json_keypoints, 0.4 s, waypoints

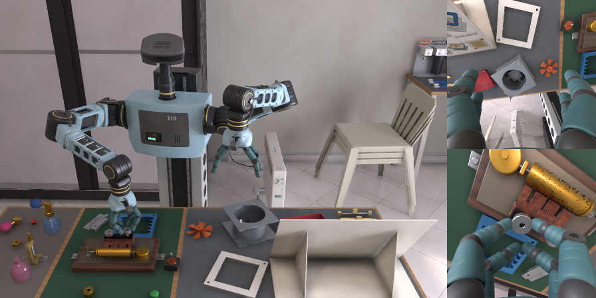R 486 -31 887, 0 0 -100, 64 -77 0, 22, tips 19 -18 131, 19 20 131, -19 7 127, -19 -8 127. L 452 332 1122, 0 0 -100, 0 -100 0, 112, tips 19 66 131, 19 -66 131, -19 -66 131, -19 66 131. Base. Camera 1536 478 1733, -88 -15 -45, -17 99 0
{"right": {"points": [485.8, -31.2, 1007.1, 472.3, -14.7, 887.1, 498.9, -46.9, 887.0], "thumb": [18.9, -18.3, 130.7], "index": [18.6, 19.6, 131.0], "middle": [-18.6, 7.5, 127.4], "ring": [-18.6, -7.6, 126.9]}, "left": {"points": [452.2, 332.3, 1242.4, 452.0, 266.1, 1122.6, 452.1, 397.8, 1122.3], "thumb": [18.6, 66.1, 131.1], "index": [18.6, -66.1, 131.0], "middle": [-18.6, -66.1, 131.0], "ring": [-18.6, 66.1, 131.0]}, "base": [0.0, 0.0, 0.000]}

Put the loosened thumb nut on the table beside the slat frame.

{"right": {"points": [487.0, -32.2, 1007.1, 477.8, -22.5, 887.2, 495.5, -41.3, 887.1], "thumb": [18.9, -6.3, 126.6], "index": [18.6, 0.6, 123.9], "middle": [-18.6, 2.1, 125.2], "ring": [-18.6, -1.8, 125.1]}, "left": {"points": [452.6, 332.5, 1242.1, 452.5, 266.5, 1122.2, 452.6, 398.2, 1122.0]}, "base": [0.2, 0.2, 0.000]}
